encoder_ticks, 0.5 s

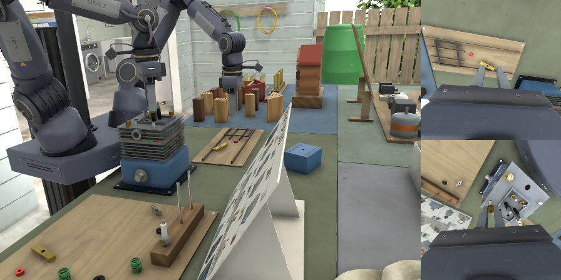R joints 6 20 45 111 -31 72 4, 354 -88 242, -1 -1 -100, -75 66 0, 13. L joints 12 25 16 104 -32 57 -147, 446 242 154, 0 0 -100, 22 -98 0, 26. Torso joints 524. Base. Camera 926 -805 462, -45 82 -34, 88 47 -5
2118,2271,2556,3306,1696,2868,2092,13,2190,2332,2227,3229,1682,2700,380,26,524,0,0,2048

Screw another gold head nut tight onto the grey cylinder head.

2125,2267,2556,3313,1697,2856,2085,0,2190,2331,2227,3229,1682,2700,380,26,524,0,0,2048
